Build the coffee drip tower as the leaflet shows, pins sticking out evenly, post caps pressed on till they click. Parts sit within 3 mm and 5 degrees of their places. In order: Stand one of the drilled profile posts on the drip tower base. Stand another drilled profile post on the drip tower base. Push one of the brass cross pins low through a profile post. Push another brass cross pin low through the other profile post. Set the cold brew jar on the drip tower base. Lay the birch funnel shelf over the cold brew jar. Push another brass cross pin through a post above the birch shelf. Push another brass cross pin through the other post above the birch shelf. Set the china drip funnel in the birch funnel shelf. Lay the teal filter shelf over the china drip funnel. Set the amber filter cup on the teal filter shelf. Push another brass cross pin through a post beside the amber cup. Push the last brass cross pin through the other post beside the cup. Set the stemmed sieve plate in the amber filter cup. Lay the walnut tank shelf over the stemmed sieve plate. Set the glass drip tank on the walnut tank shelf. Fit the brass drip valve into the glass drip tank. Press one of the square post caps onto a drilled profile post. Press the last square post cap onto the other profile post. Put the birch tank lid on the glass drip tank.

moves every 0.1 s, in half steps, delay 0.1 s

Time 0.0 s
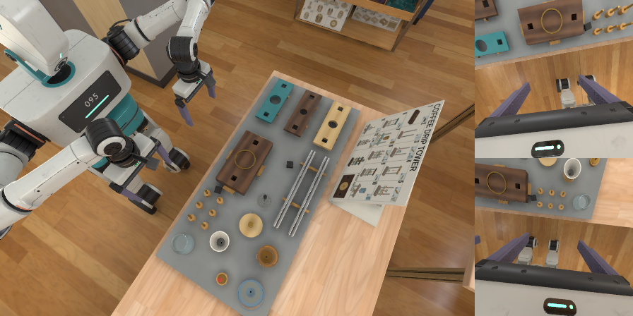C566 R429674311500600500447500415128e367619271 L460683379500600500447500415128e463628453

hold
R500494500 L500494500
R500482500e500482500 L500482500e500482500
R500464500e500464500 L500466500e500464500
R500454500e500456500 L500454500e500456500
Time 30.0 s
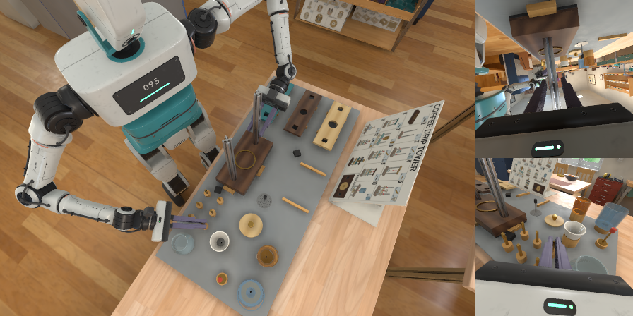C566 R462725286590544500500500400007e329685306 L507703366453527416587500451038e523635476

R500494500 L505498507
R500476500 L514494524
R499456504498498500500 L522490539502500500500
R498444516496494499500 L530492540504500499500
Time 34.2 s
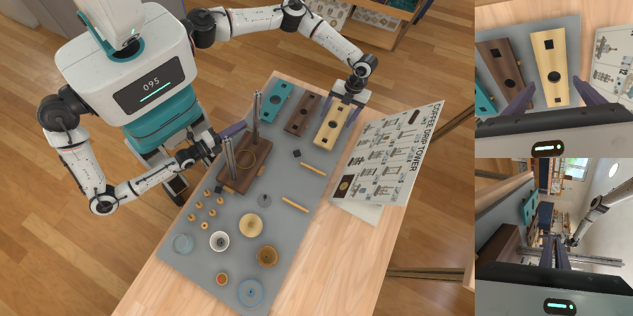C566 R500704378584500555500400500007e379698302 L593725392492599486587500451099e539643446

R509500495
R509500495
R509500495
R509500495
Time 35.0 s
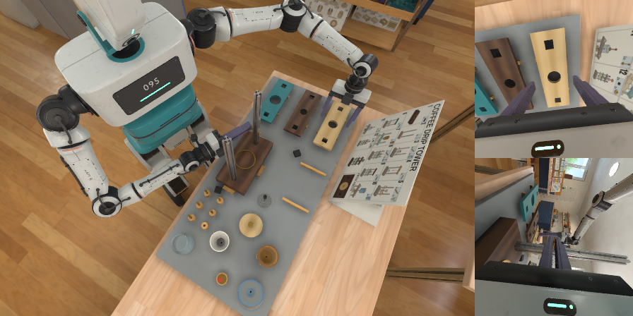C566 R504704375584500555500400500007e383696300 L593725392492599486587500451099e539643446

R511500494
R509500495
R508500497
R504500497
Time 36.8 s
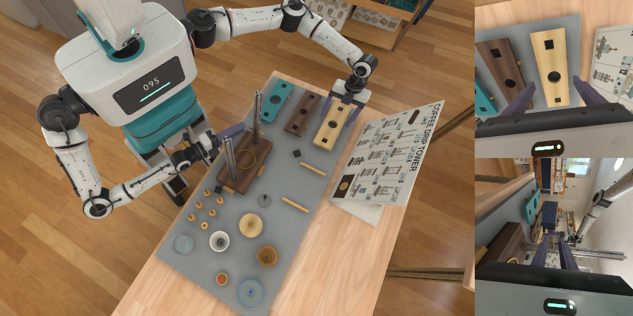C566 R494703371584510553515401495026e370694296 L593725392492599486587500451099e539643446

R432504423519504548500e442430434
R435506419519506550500e455410426
R439510416520506552500e463392425
R445512413519504550500e468388436
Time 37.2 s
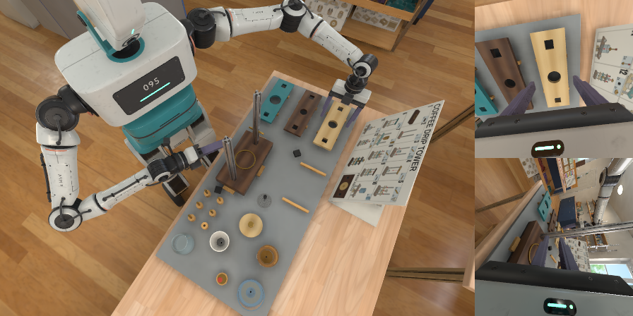C566 R478705354579534552549415480026e358676282 L593725392492599486587500451099e539643446

R450514410521506547500e464416463
R452516408521506545500e461446485
R452516406521504545500
R453516402523504543500
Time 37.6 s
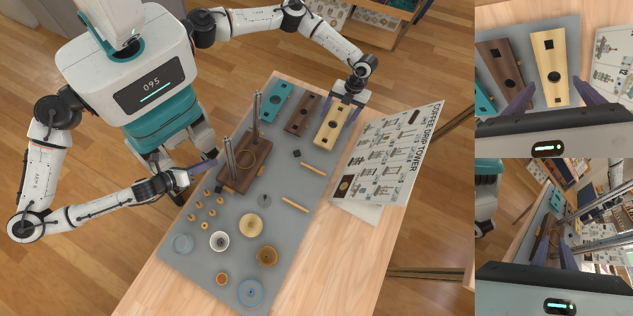C566 R466708335566551556574442465026e350662277 L593725392492599486587500451099e539643446

R457518401524506541500
R457520401522506541500
R457522399522504539500
R462520405521504533500e519492491
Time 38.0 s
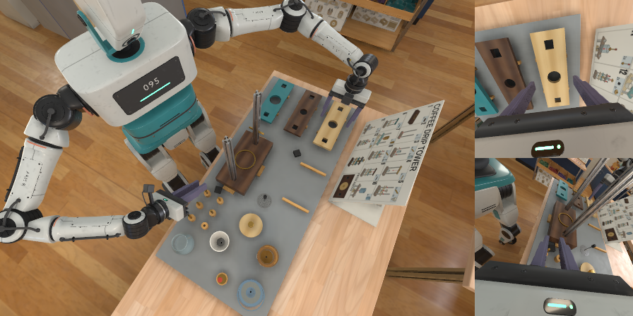C566 R456712313551559563586475455026e349659276 L593725392492599486587500451099e539643446

R468520422516504526500e521492491
R475518439511504521500
R482514460508502513500
R488508475503500508500
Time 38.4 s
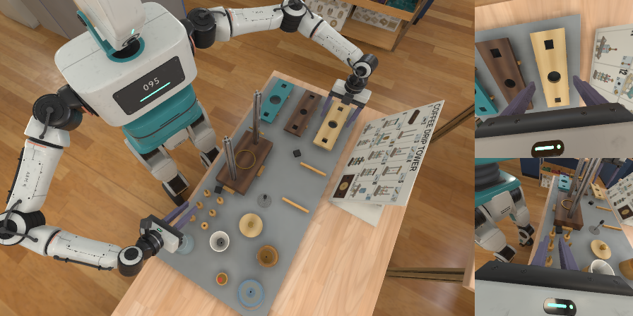C566 R449716298542559569587497450026e352658275 L593725392492599486587500451099e539643446

R494506487501500504500
R499504492501502504500
hold
R500500498500500500500
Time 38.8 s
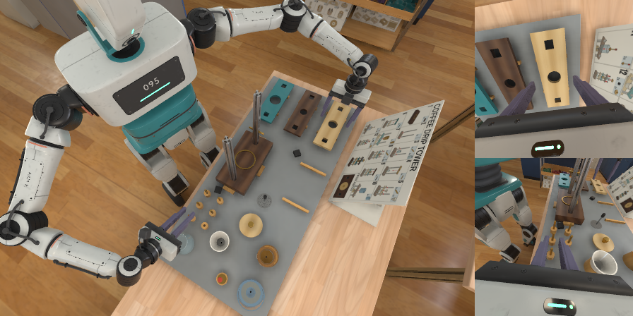C566 R448717295540559570587500450026e353658275 L593725392492599486587500451099e539643446

hold
hold
R498518500
R496534501
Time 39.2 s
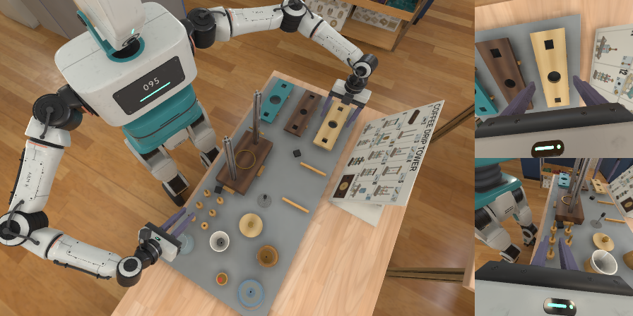C566 R448717295540559570587500450026e353659275 L593725392492599486587500451099e539643446

R498536500
R500528500498500500500
R500520500
R498514500
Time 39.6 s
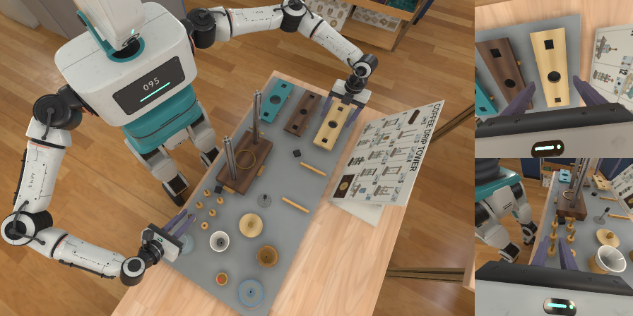C566 R447724295540559570587500450026e354661275 L593725392492599486587500451099e539643446

R500508500
hold
hold
hold
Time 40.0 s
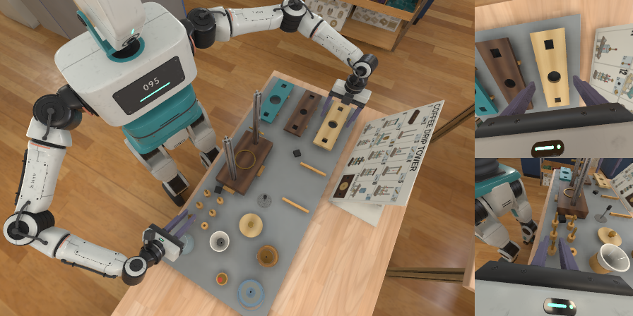C566 R447726295540559570587500450026e354662276 L593725392492599486587500451099e539643446

R500500500500500500474
hold
hold
hold
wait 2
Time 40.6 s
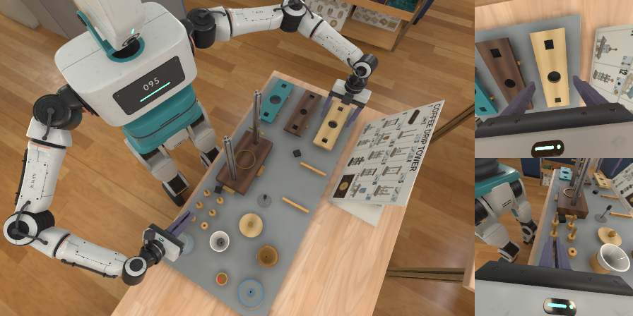C566 R447726295540559570587500450006e354662276 L593725392492599486587500451099e539643446

R500488500
R500470500
R500460502497500496500
R503462504493498493500
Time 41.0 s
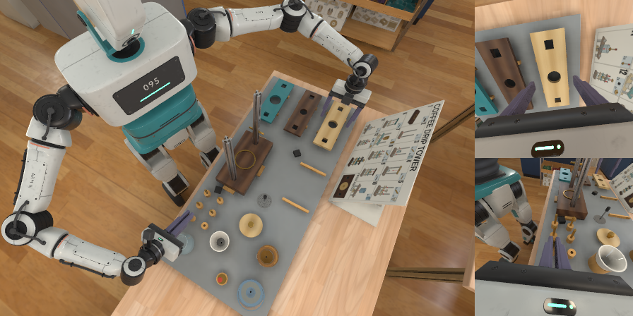C566 R447721295540559570587499450006e352660275 L593725392492599486587500451099e539643446

R509464509484494486500e481474497
R514468516472492478500
R516472524465490471500
R517474534465490467500
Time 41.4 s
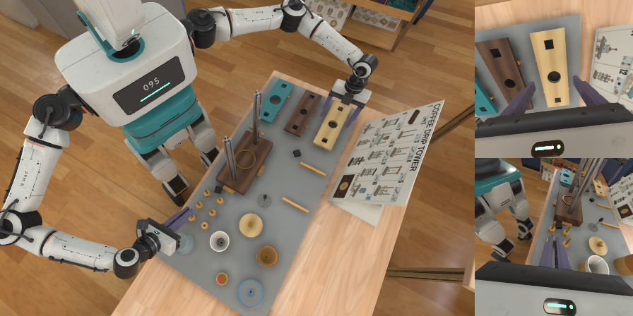C566 R450714298545565561588480456006e347655276 L593725392492599486587500451099e539643446

R520476541464490465500
R521480545466490463500
R524484551466490463500
R524486555468490460500
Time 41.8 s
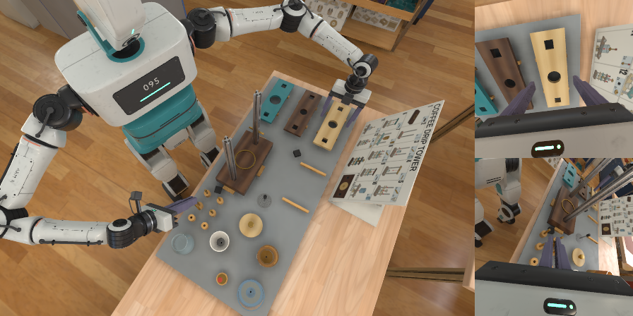C566 R454709307559566547580447473006e340653278 L593725392492599486587500451099e539643446

R525488559470490460500
R525490563472490458500
R528492567474490457500
R530492568473490455500
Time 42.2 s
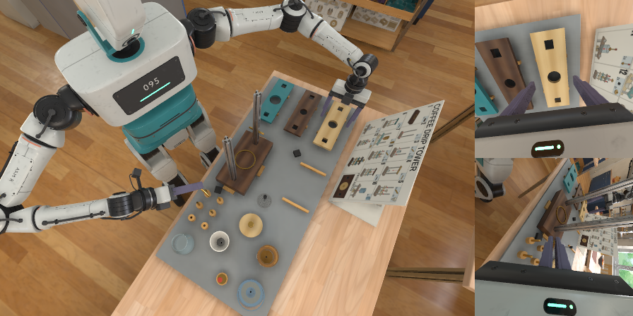C566 R460707320575555537561421494006e337657281 L593725392492599486587500451099e539643446

R532492568475488455500
R534492566479488455500
R532492556482490458500
R526494543485492466500
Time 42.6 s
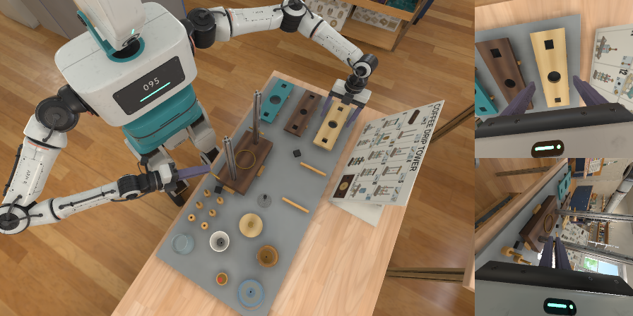C566 R468705335587534537531406514006e340671286 L593725392492599486587500451099e539643446

R520498529488494475500
R516498516494496485500
R513498506497498492500
R508500501497500496500
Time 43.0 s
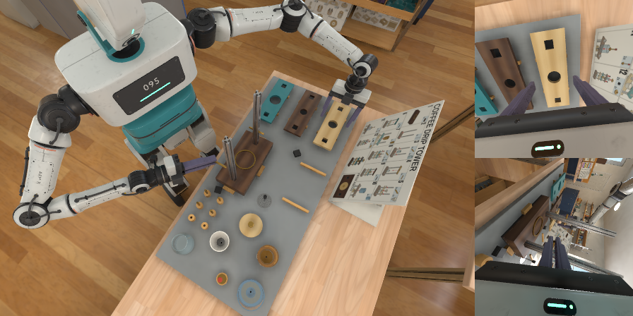C566 R472704341590522538514403521006e342677289 L593725392492599486587500451099e539643446

R506500499
hold
hold
hold
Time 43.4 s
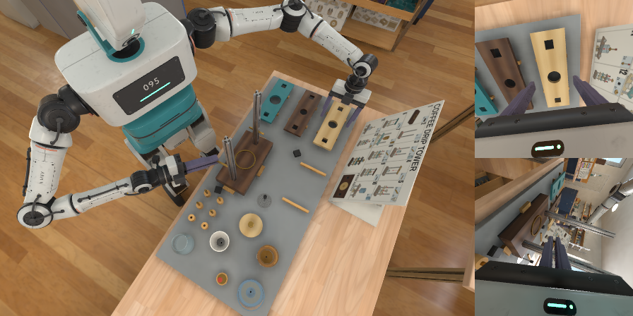C566 R473704341590521538513403522006e343678289 L593725392492599486587500451099e539643446

R502500500
R506500497500500498500
R509500495
R511500494
R509500495498502500500
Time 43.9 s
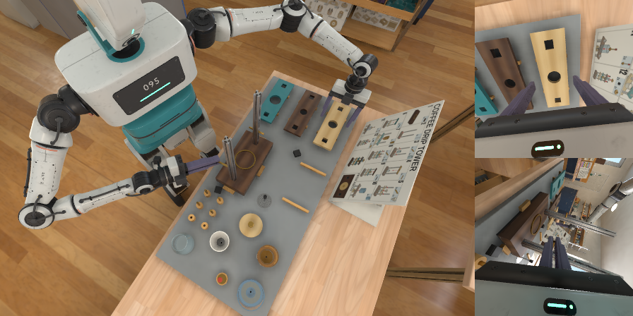C566 R475704340590520538512403522006e344678288 L593725392492599486587500451099e539643446

R509500495
R509498495
R509500495
R509500495
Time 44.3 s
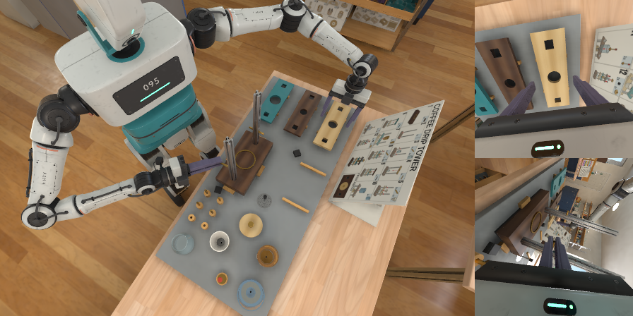C566 R477704339591521537513404523006e346679288 L593725392492599486587500451099e539643446

R509500495
R509500495
R509500495
R509500495
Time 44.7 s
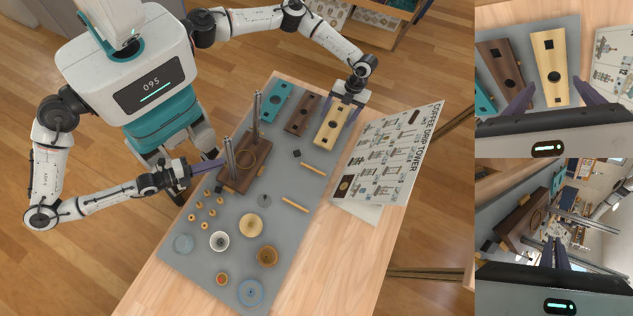C566 R479704338591521537513404523006e348679287 L593725392492599486587500451099e539643446

R511500494
R511500494
R509500495
R509500495
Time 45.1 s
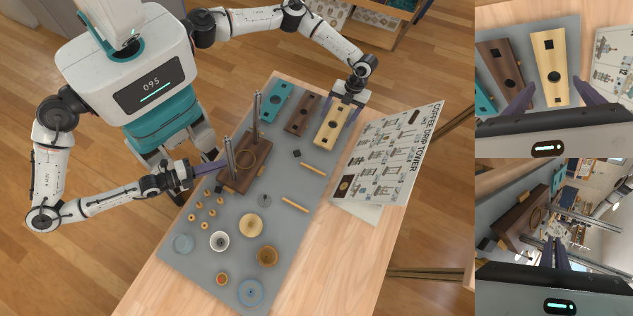C566 R481704336591521537513404523006e350679286 L593725392492599486587500451099e539643446

R509500495
R509500495
R509500495
R510500497
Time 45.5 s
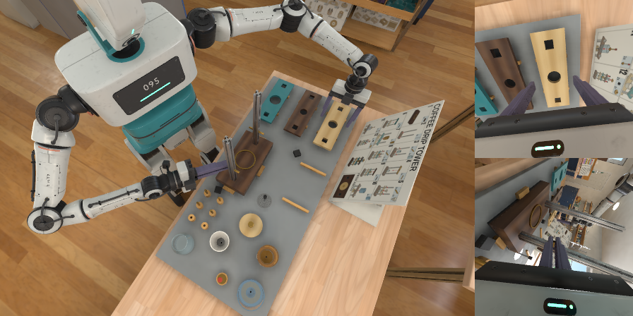C566 R483704335591521537513404523006e352678285 L593725392492599486587500451099e539643446

R508500497
R504500497
hold
hold
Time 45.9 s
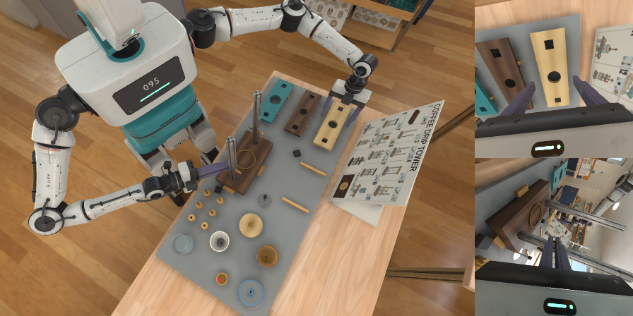C566 R484704335591521537513403523006e353678284 L593725392492599486587500451099e539643446

R502500498500500500540
R502500498500500500540
R502500498500500498540
R502500498500500498540
R502500498500500500540
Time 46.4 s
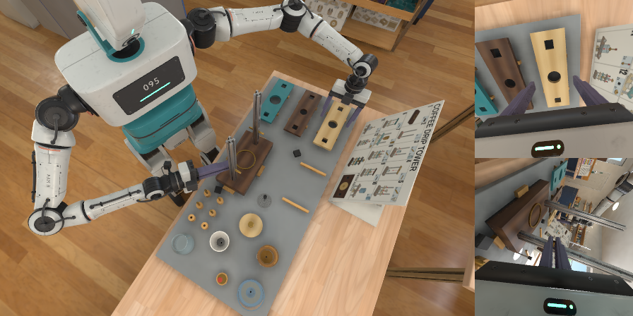C566 R484704335591520538512403523016e354677284 L593725392492599486587500451099e539643446

R502502498500500500540
R504500497500502500540
R504500497498502500540
R504498497498500498540
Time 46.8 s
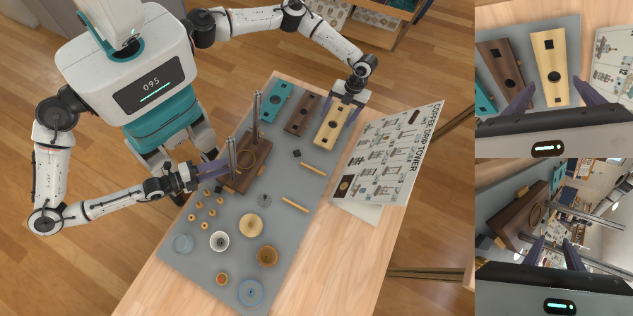C566 R484704335590520537513403522061e353678284 L593725392492599486587500451099e539643446

R503500495500500498526
R503500495
hold
hold
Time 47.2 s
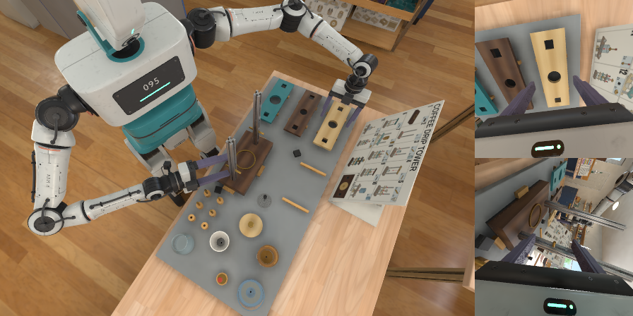C566 R484704335590520538513403522098e354677284 L593725392492599486587500451099e539643446

R504500497498500498500
R496500501
R479498511
R462498518502502502500
R453494507509508505500
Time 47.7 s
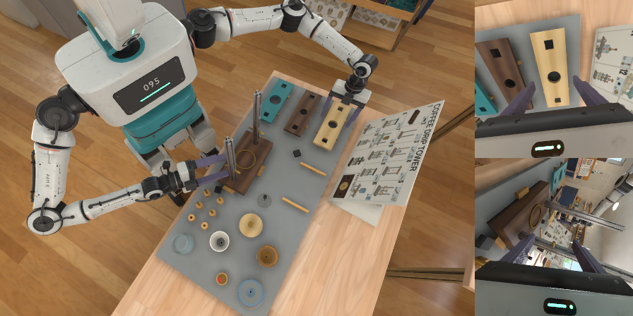C566 R481704337590521537513403522098e349678286 L593725392492599486587500451099e540643446

R451490485518512510500
R455490458526518514500
R465488438533524517500
R469488428535528521500
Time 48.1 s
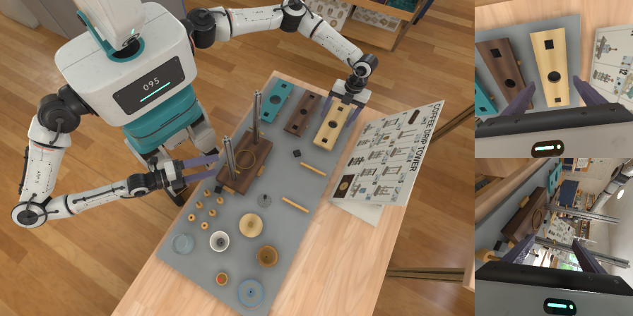C566 R471702331592523530523403505098e335674291 L593725392492599486587500451099e539643446

R473490425537528521500
R475494425537528521500
R475496425537528521500
R475498425537530519500
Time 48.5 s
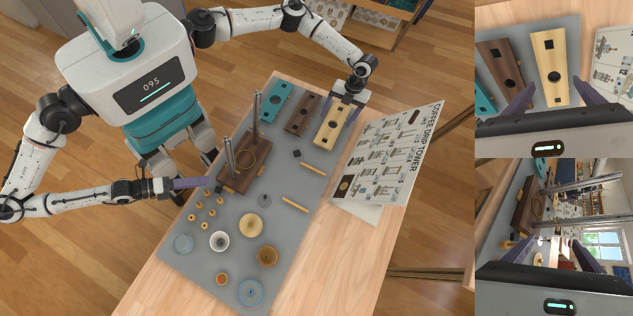C566 R464700314593532518536411471098e327666291 L593725392492599486587500451099e539643446

R473502427535530519500
R471506429535530521500
R472506431537530521500
R470508434537530519500
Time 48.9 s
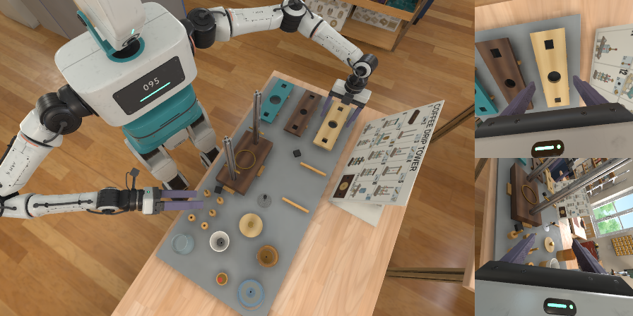C566 R458701299590542508538430439098e323658291 L593725392492599486587500451099e539643446

R468512436535530519500
R469514440535530519500
R467518442535530519500
R466520444535530519500
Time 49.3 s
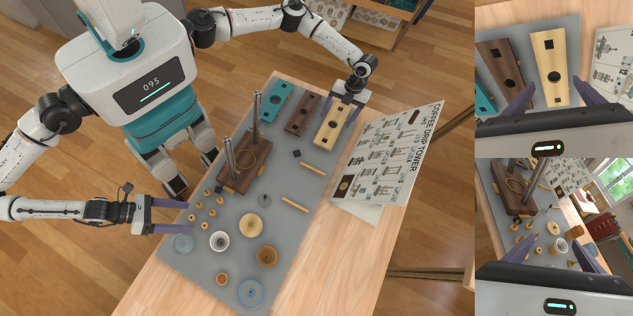C566 R451703285584554501529456415098e321651291 L593725392492599486587500451099e539643446

R464522447535530519500
R463526453535530519500
R466530459533528517500
R475530467526522514500
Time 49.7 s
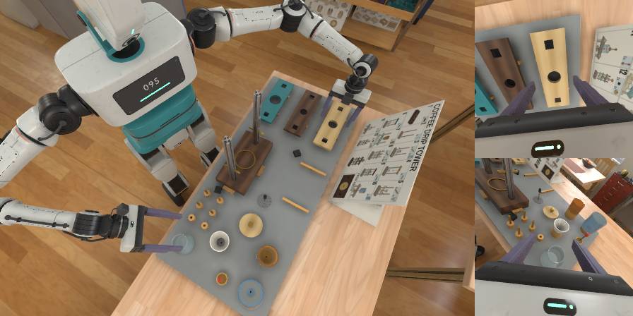C566 R443709274576565499512485402098e320648291 L593725392492599486587500451099e539643446

R483526478518516510500
R490522485511510506500
R493516491507506505500
R497510496505504503500
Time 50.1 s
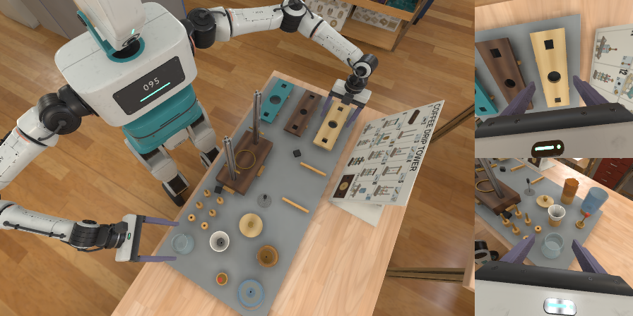C566 R439714270571570500502498400098e321650290 L593725392492599486587500451099e539643446

R500506498
hold
hold
hold
R506520499
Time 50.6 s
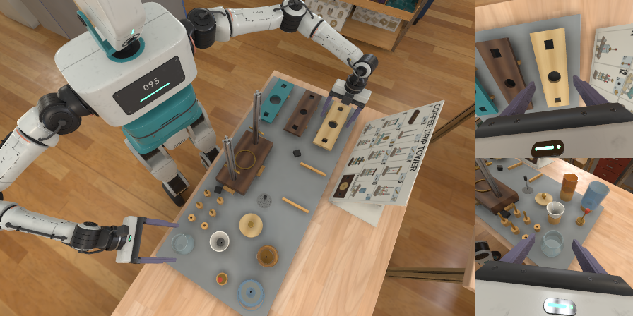C566 R439715269571571500500500400098e321651290 L593725392492599486587500451099e539643446

R512542500500502500500
R514552502
R516550500
R516542500
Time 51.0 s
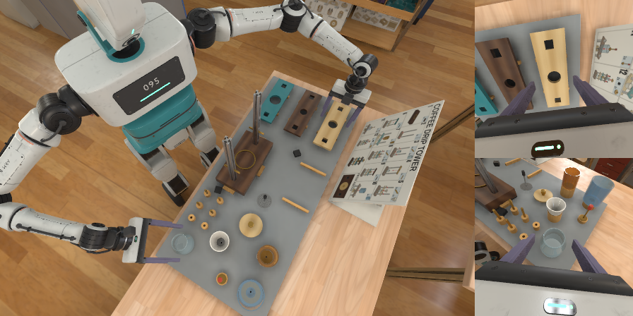C566 R442724269571571500500500400098e325659290 L593725392492599486587500451099e539643446

R514536500
R508526499500500502500
R506516499
R504508499
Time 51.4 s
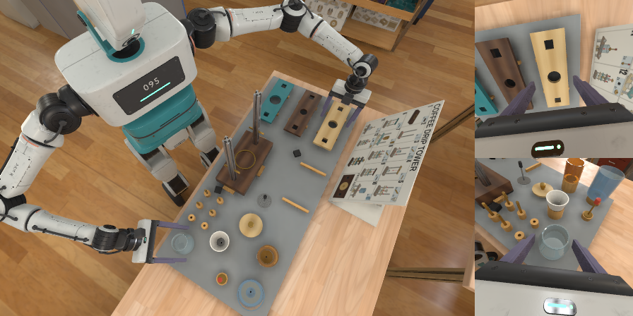C566 R444731269570571500500500400098e327664290 L593725392492599486587500451099e539643446

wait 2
R498500500500500500460
R500500500500500500460
R500500500500500500460
hold
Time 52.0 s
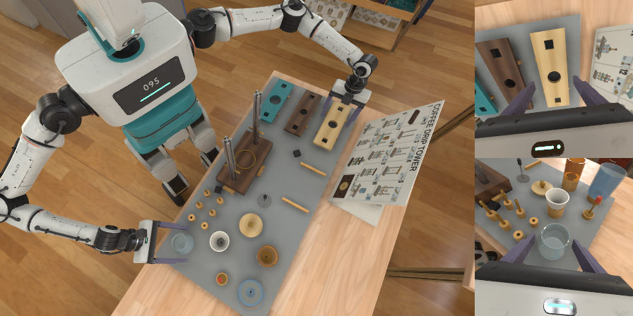C566 R445732269570571500500500400094e328665290 L593725392492599486587500451099e539643446

R500500500500500500460
R500500500500500500490
R500496502500500500490
R503474508502500500490
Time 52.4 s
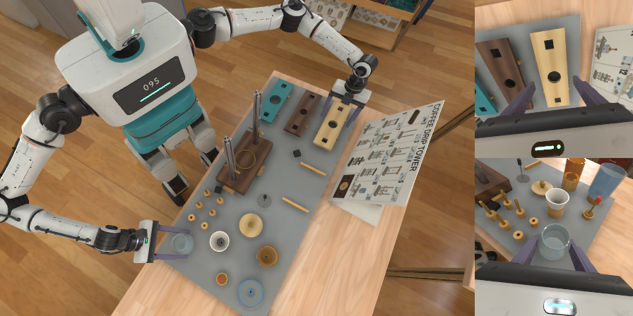C566 R445732269570571500500500400073e328665290 L593725392492599486587500451099e539643446

R506448515502498502500
R513428530505494505500
R519414548507492507500
R523414563507492509500
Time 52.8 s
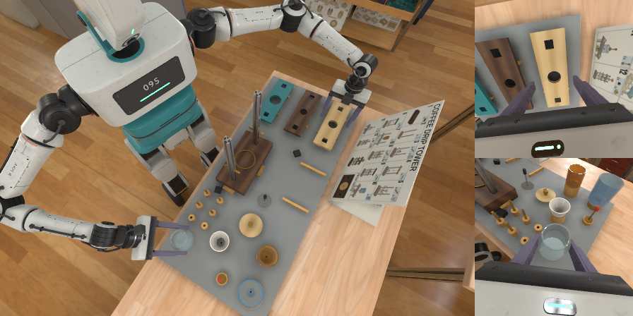C566 R447719274568573504502503400073e328661288 L593725392492599486587500451099e539643446

R527422575509492509500
R530432582509492509500
R531438586509492509500
R532446592509492509500
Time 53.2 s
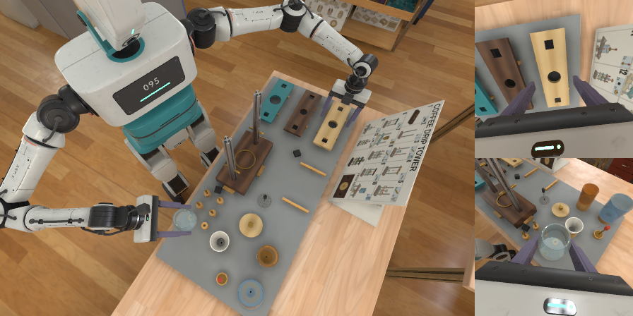C566 R453703291562577512507509401073e339664283 L593725392492599486587500451099e539643446

R532454596509492509500
R535462598507494507500
R537468600507496507500
R537476602507498505500
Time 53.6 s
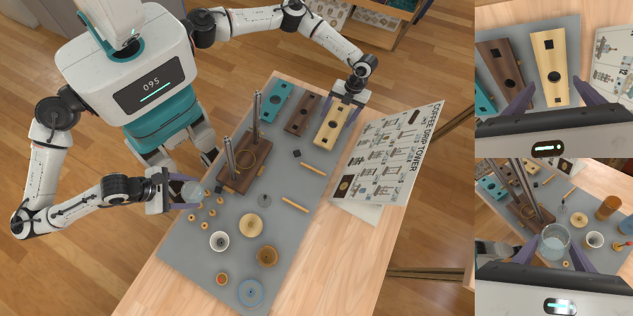C566 R460693312557580519511515402073e360670278 L593725392492599486587500451099e539643446

R539484601505500503500
R541492601502502502500
R543500599502504502500
R549510596500508500500
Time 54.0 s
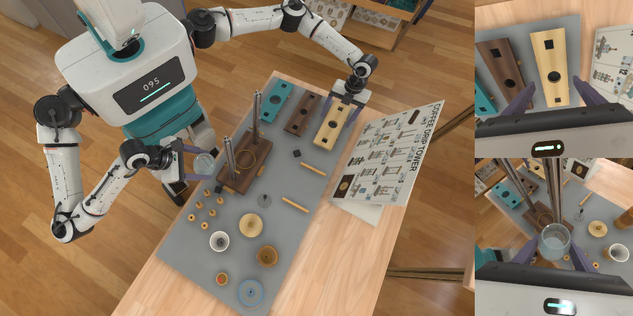C566 R469691335554581521510518402073e386674280 L593725392492599486587500451099e539643446

R554520589497510496500
R562534578493516493500
R568546563491522491500
R574556534486526486500
